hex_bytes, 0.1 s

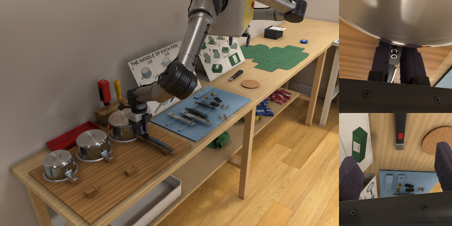R 399 683 1952, -6 99 -12, 91 0 -42, 94. L -162 810 1226, 0 100 0, 66 0 75, 17. Base. Camera 865, -2 51 86, 100 4 0

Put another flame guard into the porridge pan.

8008008008008008000008008007A680080080095D800800800
